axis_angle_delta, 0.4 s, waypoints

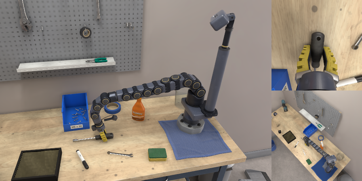R 537 7 19, -27 2 -96, 8 100 0, 29. Camera 617 1021 972, -21 -82 -53, -97 23 3

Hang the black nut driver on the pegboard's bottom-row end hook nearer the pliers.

position: -1.2 -0.2 7.7; rotation: -0.07 -0.85 0.52 4.3; gripper: 0.4
